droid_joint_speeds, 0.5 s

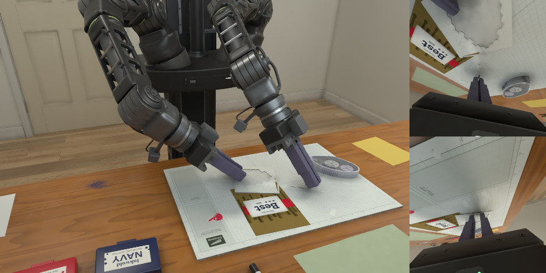R joints 26 65 24 63 8 58 -105, 649 -113 23, 7 75 -66, -100 9 0, 16. L joints -47 93 -64 49 17 47 65, 739 19 31, 49 37 -79, -60 80 0, 2. Torso joints 499. Camera 1189 -362 412, -85 27 -45, 31 95 -1

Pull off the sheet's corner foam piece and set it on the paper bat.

[0.00, 0.00, 0.00, 0.00, 0.00, 0.00, 0.00, 0.86, -0.01, 0.02, 0.01, 0.02, 0.00, -0.03, 0.02, 0.95, 0.000]
